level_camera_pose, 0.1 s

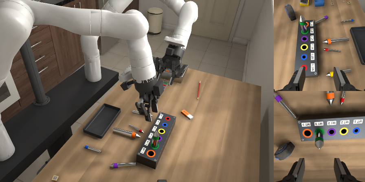R 66 547 573, 21 97 -12, 47 1 88, 47. L 137 556 784, -33 71 -62, -88 0 47, 45. Camera 767, 2 62 78, 100 -3 0
R517637393521597488547501588047 L534639446467571438412500547045

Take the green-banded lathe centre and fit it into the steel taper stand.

done
